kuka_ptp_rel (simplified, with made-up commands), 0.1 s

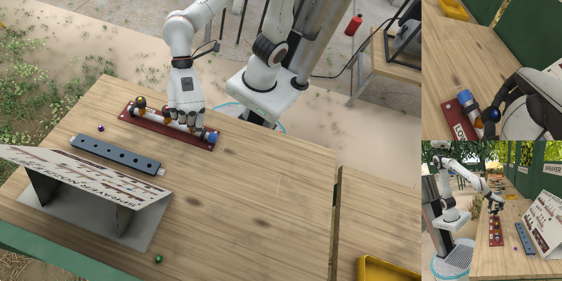R joints 15 2 114 23 67 -107, 544 6 87, -1 0 -100, 61 80 0, 14, tips 23 41 154, 25 90 156, 9 61 94, -14 58 84, -30 58 76. Torso joints 399. Camera 946 340 767, -47 -29 -83, -64 76 9

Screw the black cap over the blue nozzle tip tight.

PTP_REL {A1 -1.15, A2 -2.49, A3 2.56, A4 0.10, A5 -6.05, A6 9.87}
GRIP(0.2)
SET_little({little_x -0.3, little_y 0.4, little_z -1.1})
